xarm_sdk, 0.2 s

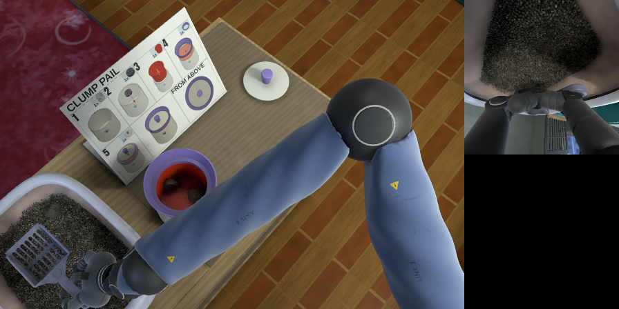R 777 160 148, 48 44 -76, -70 72 -2, 0, tips 0 -3 165, 15 -27 117, -15 32 178. Base. Camera 444 -27 1173, 30 -26 -92, -65 -76 0
arm.set_servo_cartesian([776.7, 160.4, 147.6, -178.1, 40.7, -134.6])
arm.set_gripper_position(0)
arm.move_thumb(0.0, -3.3, 165.0)
arm.move_index(15.2, -27.1, 117.0)
arm.move_middle(-15.2, 31.7, 178.2)
base.move(0.0, 0.0, 0.0)

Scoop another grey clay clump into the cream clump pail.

arm.set_servo_cartesian([775.3, 147.9, 149.0, -179.9, 39.9, -135.7])
arm.move_thumb(0.0, 2.8, 162.0)
arm.move_index(15.2, -27.5, 116.1)
arm.move_middle(-15.2, 14.2, 172.9)
base.move(0.0, 0.3, 0.1)
